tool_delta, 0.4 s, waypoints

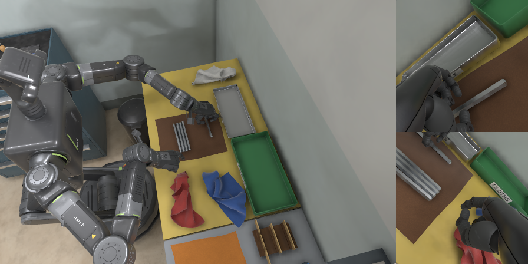R -172 959 420, -8 100 -3, 93 8 36, 0, tips 33 78 95, 29 110 121, 5 40 64, -10 37 59, -22 37 55. L -16 1024 669, 0 100 0, -97 0 -24, 12, tips 17 -28 107, 18 -66 107, 6 -43 74, -10 -40 66, -22 -39 60. Base. Camera 1037, -5 86 52, 100 6 0

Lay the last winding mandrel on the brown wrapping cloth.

R500500500t500501500i500500500m500500500r500500500l500500500 L498501517500500500499t500500500i500501500m500500500r500500500l500500499 B500500500
